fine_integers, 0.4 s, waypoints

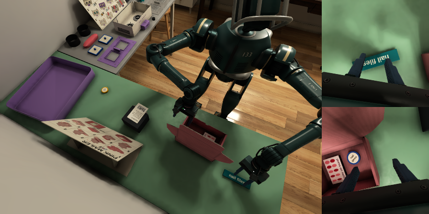R 505 -77 905, 28 -2 -96, -7 -100 0, 81. L 606 313 840, 45 -9 -89, -42 -90 -12, 47. Base. Camera 849 40 1720, -38 -28 -88, -53 85 -4
50495,-7681,90461,31018,-1090,4364,8053,60617,31304,84028,-29589,6992,-7311,4687,0,0,0

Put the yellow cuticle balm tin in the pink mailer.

50933,-19178,90277,30955,-1837,4388,8053,60408,31475,85506,-27097,15983,-4080,6887,-13,13,0
